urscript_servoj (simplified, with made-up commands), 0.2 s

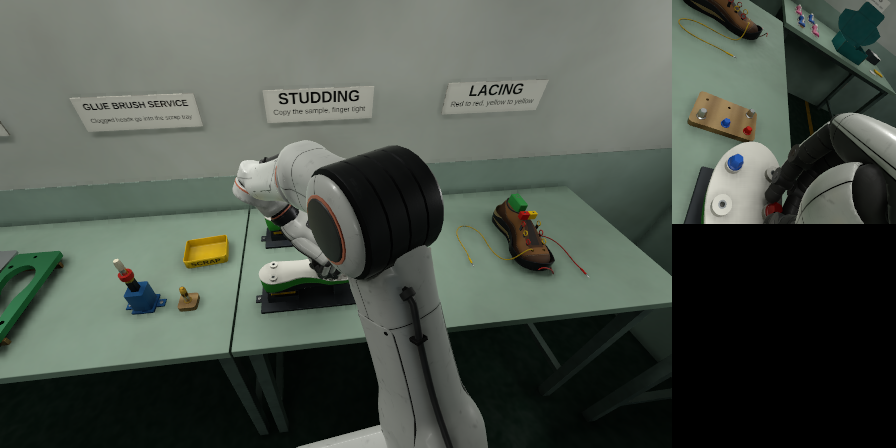R joints -19 23 98 -58 105 111, 535 50 141, 0 0 -100, -46 -89 0, 5, tips 22 53 176, 34 83 178, 9 75 175, -14 60 80, -31 60 72. Torso joints 537. Base. Camera 23 139 761, 73 -17 -67, -22 -97 0
servoj([-0.3291, 0.4095, 1.7183, -1.0064, 1.8371, 1.9353])
rq_move(246)
set_thumb([0.022, 0.053, 0.176])
set_index([0.034, 0.083, 0.178])
set_middle([0.009, 0.075, 0.175])
set_ring([-0.014, 0.060, 0.080])
set_little([-0.031, 0.060, 0.072])
set_torso([0.537])
set_base([0.000, 0.000, 0.0000])

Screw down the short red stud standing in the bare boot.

servoj([-0.3263, 0.4090, 1.7163, -1.0081, 1.8372, 1.9333])
rq_move(242)
set_thumb([0.022, 0.052, 0.176])
set_index([0.034, 0.085, 0.178])
set_middle([0.009, 0.078, 0.175])
set_little([-0.030, 0.060, 0.072])
